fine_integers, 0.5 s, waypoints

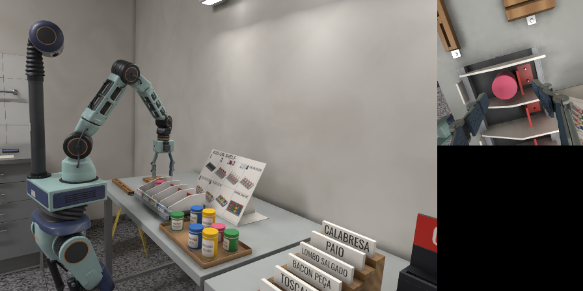R 468 9 992, 0 0 -100, 98 -20 0, 85. Base. Camera -478 -1231 1382, 74 66 -14, 67 -74 5
46810,884,99213,24371,19815,68,8484,0,0,0

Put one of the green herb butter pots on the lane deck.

41972,-8423,101498,23492,20846,12,7191,3,-24,-2
